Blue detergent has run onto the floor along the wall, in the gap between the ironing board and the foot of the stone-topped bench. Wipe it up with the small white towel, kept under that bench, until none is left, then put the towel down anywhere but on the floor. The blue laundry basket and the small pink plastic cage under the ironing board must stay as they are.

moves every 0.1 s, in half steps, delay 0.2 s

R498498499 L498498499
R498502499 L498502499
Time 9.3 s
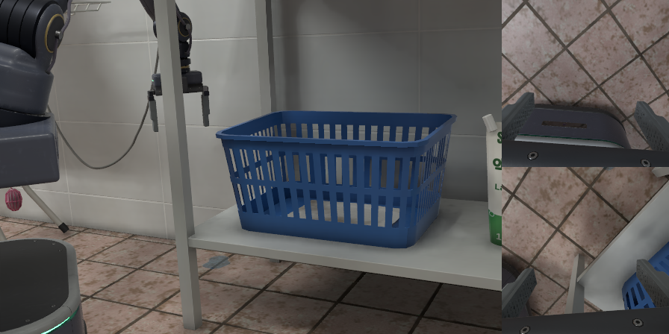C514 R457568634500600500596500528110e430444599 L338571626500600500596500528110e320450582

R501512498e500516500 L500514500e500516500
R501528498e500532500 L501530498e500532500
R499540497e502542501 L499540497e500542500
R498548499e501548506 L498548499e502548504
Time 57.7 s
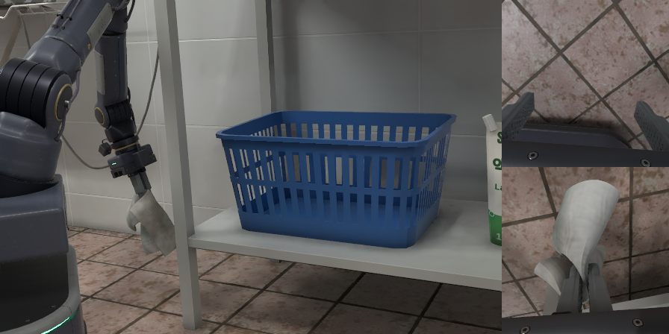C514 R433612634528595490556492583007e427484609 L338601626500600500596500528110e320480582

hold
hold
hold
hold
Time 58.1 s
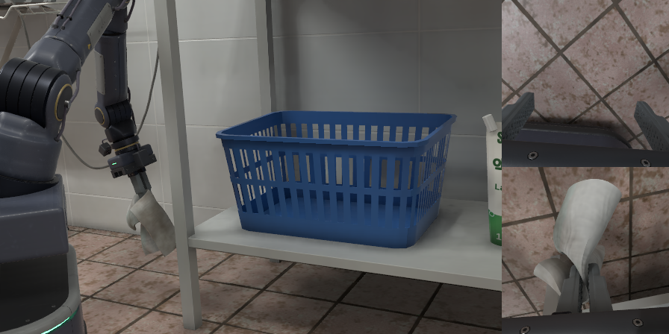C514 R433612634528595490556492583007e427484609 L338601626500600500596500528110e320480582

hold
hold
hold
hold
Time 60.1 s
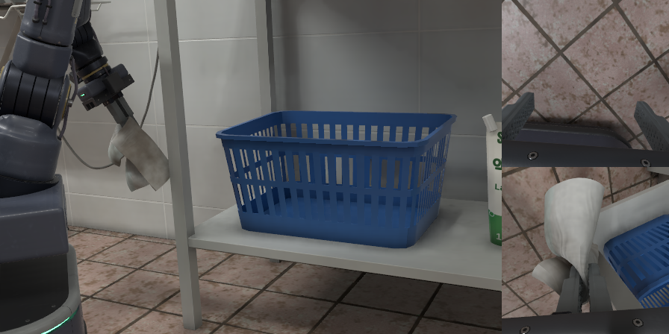C514 R437556592544589507559465572007e434456531 L338601626500600500596500528110e320481582

R541426438514502500500e499586332
R548424442515502498500
R557424450519502496500
R569426458525500494500
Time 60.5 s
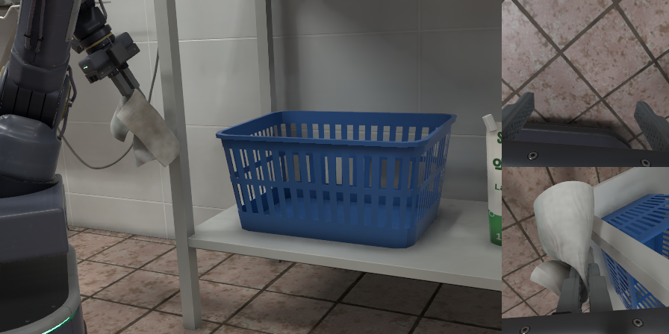C514 R446540578545588516560457567007e436474493 L338601626500600500596500528110e320481582

R579430471526500493500
R586436483527500491500
R595444498528500489500
R601454511528500489500e525548487
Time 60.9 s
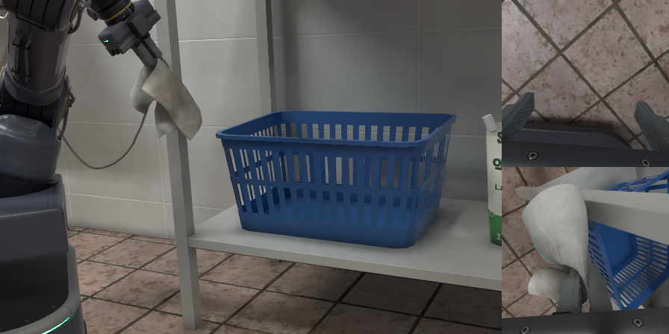C514 R462526571548581533558442557007e433495476 L338601626500600500596500528110e320481582

R605466525528500489500e539540501
R604478537526500488500e546530510
R598492542521500489500e548520518
R595504548517500492500e553514528
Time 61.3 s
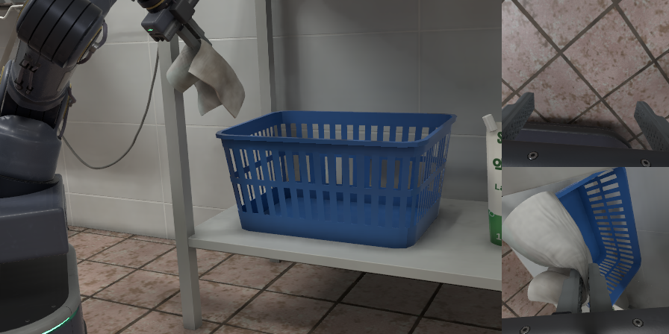C514 R485519576553570549553428545007e440504475 L338601626500600500596500528110e320480582

R592518553510500495500e558506536
R586530556504500498500e560500544
R578544556499500502500e560498551
R569552555495500504500e559498556
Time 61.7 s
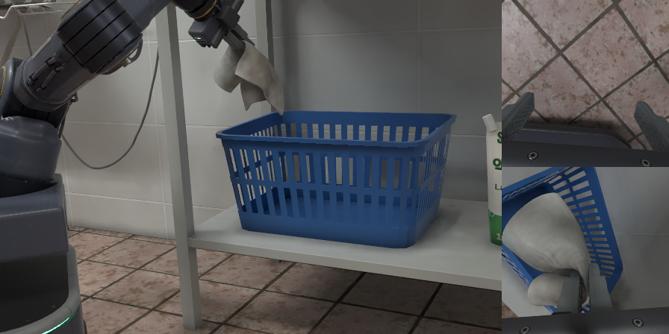C514 R505524587554565554552424539007e453506482 L338601626500600500596500528110e320481582

R564560552491502506500e557498559
R559568549487502506500e556500565
R552576544486502508500
R549580542484502511500
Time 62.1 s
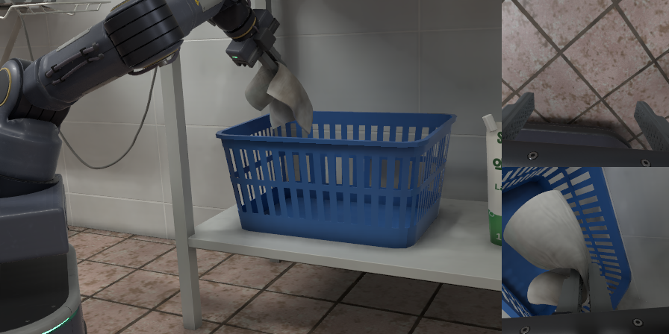C514 R519538598550571549556430544007e466507495 L338601626500600500596500528110e320481582

R546584536481502512500e549516573
R544590532479500511500e546526571
R540590527481502512500e539530566
R537594520481502512500e537536570
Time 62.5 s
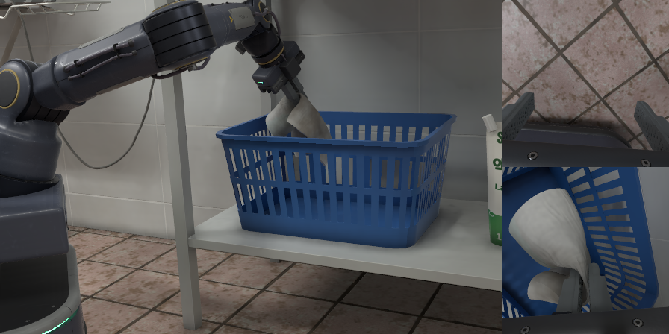C514 R528555605544580540561440552007e474509507 L338601626500600500596500528110e320480582

R534598514480502513500e531542564
R530596509481502512500e526546561
R523596505486502508500e520552548
R516590501491500504500
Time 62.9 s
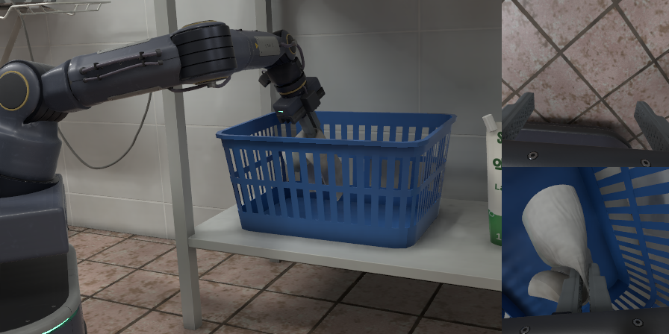C514 R537580610535590525568457560007e483520524 L338601626500600500596500528110e320480582

R507574497496500502500
R501562498
R500548500e502514508
R498534499e503498511
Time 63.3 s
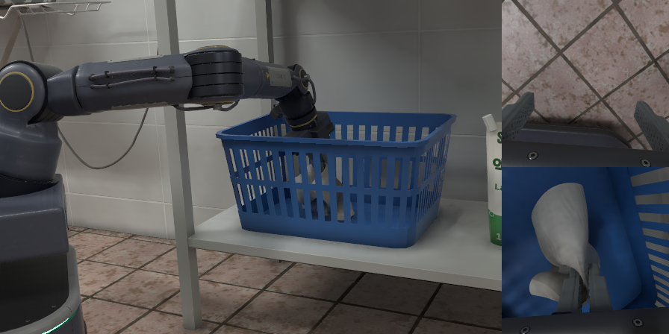C514 R539598610533592521569461561007e485529529 L338601626500600500596500528110e320480582

R499512497e501494506
R499502497
hold
R500498500
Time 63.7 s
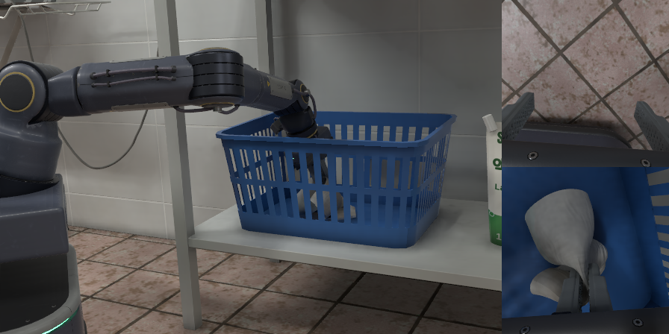C514 R539603610533592521569461561007e485529530 L338601626500600500596500528110e320480582

hold
R500498500500500500537
hold
hold
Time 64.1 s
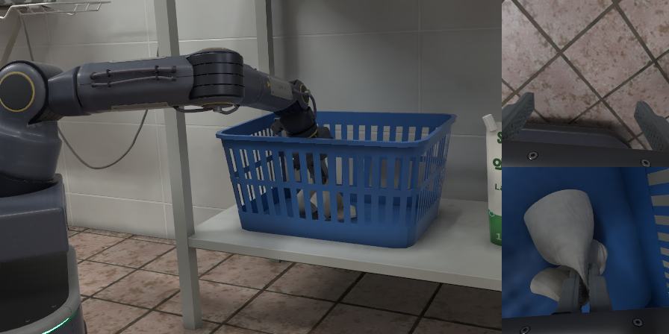C514 R539603610533592521569461561007e485529530 L338601626500600500596500528110e320480582

hold
hold
hold
R498492499
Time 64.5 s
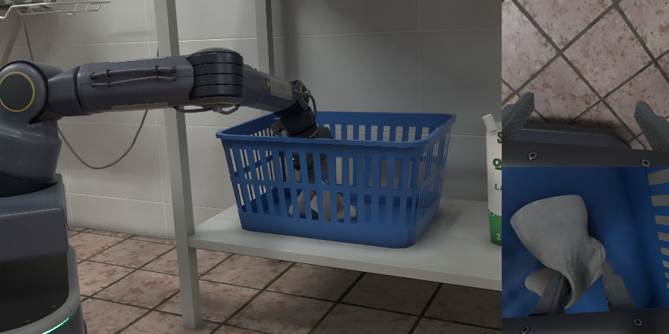C514 R539603610533592521569461561044e485529530 L338601626500600500596500528110e320480582

R498476499
R500458500500500500504
R501442498
R498426499501500498508
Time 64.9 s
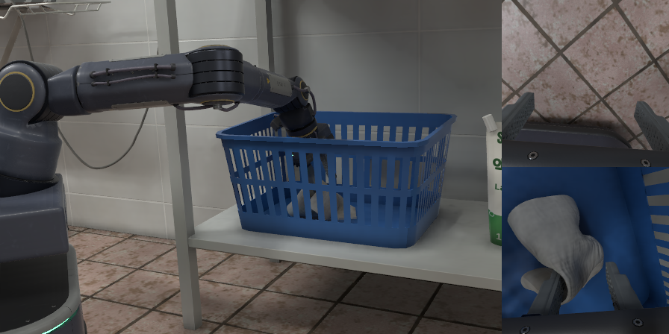C514 R539598610533592521569461561044e485526530 L338601626500600500596500528110e320480582

R490412501507500497500
R482402498511500493510
R475402494514498490500e479454454
R470400491517498487504e473456445
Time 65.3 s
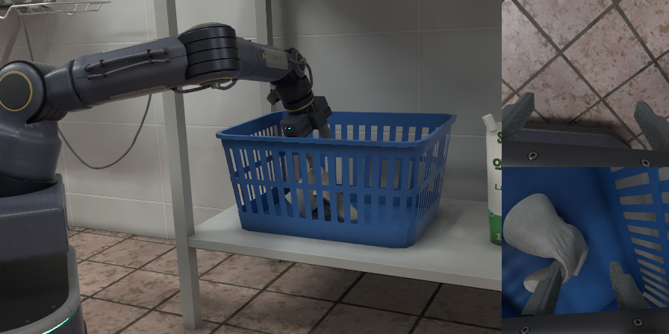C514 R537580610536590525568457559055e483516525 L338601626500600500596500528110e320480582

R467404484519498488500e467458439
R468408480519498488504e464462440
R470420479516500489500e466470446
R472436480514500492503
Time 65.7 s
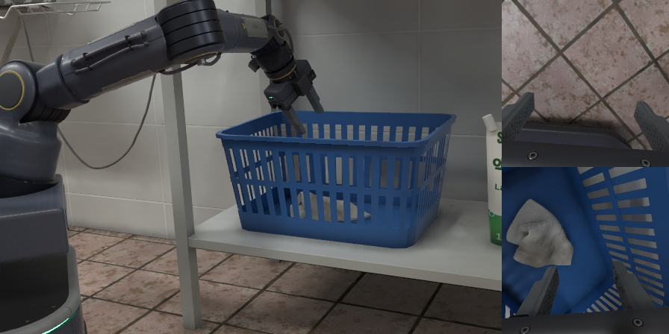C514 R530559607544582537562443554063e476506513 L338601626500600500596500528110e320481582

R477450484511498493500
R484464488508498495500
R493482493504500498500
hold
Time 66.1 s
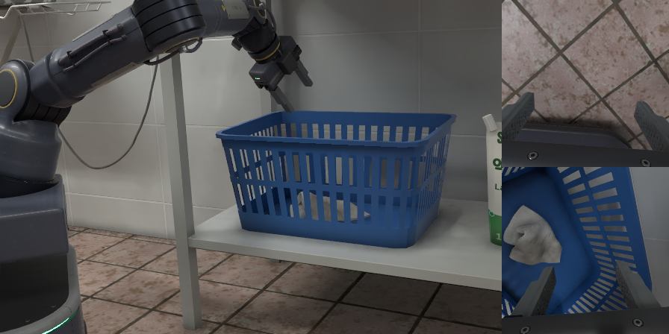C514 R525548603548576544559435549066e470502504 L338601626500600500596500528110e320481582

hold
hold
hold
hold
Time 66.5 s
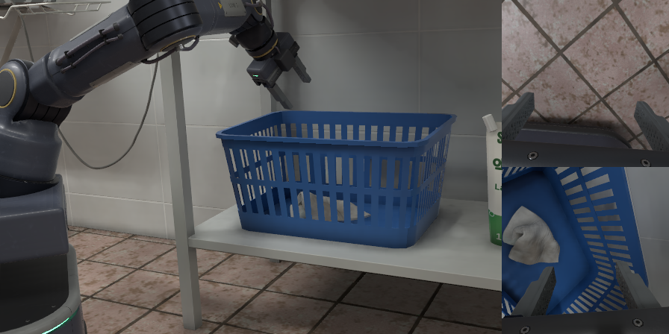C514 R525547603548576544558435548066e469502504 L338601626500600500596500528110e320481582

hold
hold
hold
hold
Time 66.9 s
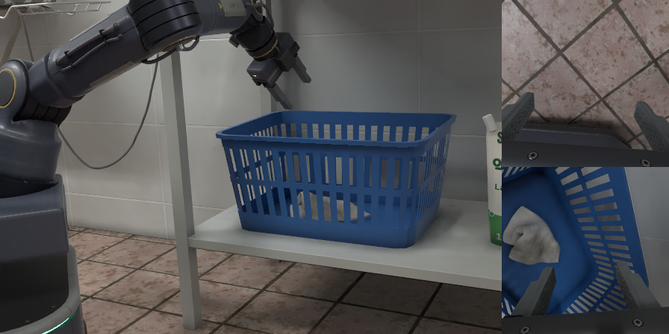C514 R525548603548576544559435548066e469502504 L338601626500600500596500528110e320481582

hold
hold
hold
hold
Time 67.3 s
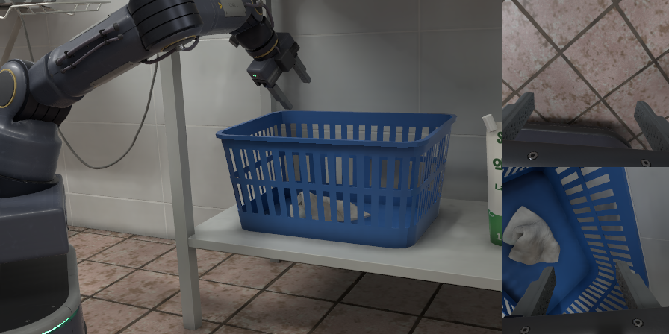C514 R525548603548576544559435548066e469502504 L338601626500600500596500528110e320481582

hold
hold
hold
hold
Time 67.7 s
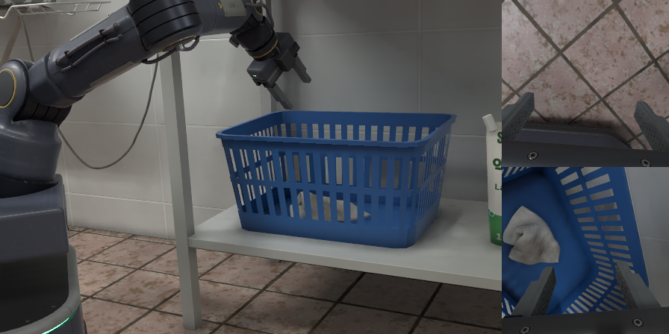C514 R525548603548576544559435548066e469502504 L338601626500600500596500528110e320481582

done
